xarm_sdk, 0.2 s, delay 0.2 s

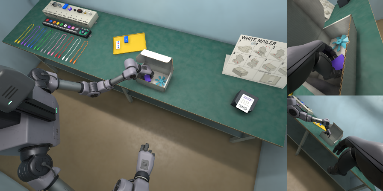R 492 -282 252, 13 28 -95, 39 87 31, 51, tips 16 14 124, 23 79 125, 5 80 125, -11 40 66, -27 38 59. L 643 272 32, 0 0 -100, -100 7 0, 40, tips 14 -17 124, 23 -72 125, 5 -71 125, -12 -43 56, -28 -40 51. Base. Camera 563 -327 1109, 1 39 -92, 96 -26 -10
right.set_servo_cartesian([491.7, -281.9, 251.5, 162.1, 0.1, 155.9])
right.set_gripper_position(450)
right.move_thumb(15.6, 13.8, 124.2)
right.move_index(23.4, 79.2, 125.0)
right.move_middle(5.0, 79.9, 125.4)
right.move_ring(-11.3, 40.2, 65.7)
right.move_little(-27.1, 37.8, 59.2)
left.set_servo_cartesian([642.9, 271.6, 31.6, -179.9, -0.1, -94.1])
left.set_gripper_position(352)
left.move_thumb(14.1, -16.8, 124.2)
left.move_index(22.7, -71.7, 125.2)
left.move_middle(5.0, -71.2, 125.2)
left.move_ring(-11.8, -42.9, 56.0)
left.move_little(-27.7, -39.8, 51.2)
base.move(0.0, 0.0, 0.0)

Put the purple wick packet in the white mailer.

right.set_servo_cartesian([492.0, -282.0, 251.5, 162.1, 0.1, 155.9])
right.set_gripper_position(452)
right.move_thumb(16.1, 14.1, 124.9)
right.move_index(23.6, 79.5, 125.1)
right.move_ring(-11.3, 40.3, 65.6)
right.move_little(-27.4, 37.7, 59.2)
left.set_servo_cartesian([643.2, 272.1, 17.4, -180.0, 0.0, -94.2])
left.set_gripper_position(222)
left.move_thumb(14.6, -20.2, 123.8)
left.move_index(22.7, -69.7, 125.2)
left.move_middle(5.0, -68.7, 124.7)
left.move_ring(-11.6, -42.5, 56.0)
left.move_little(-27.5, -39.9, 51.2)
base.move(0.2, 0.0, 0.0)
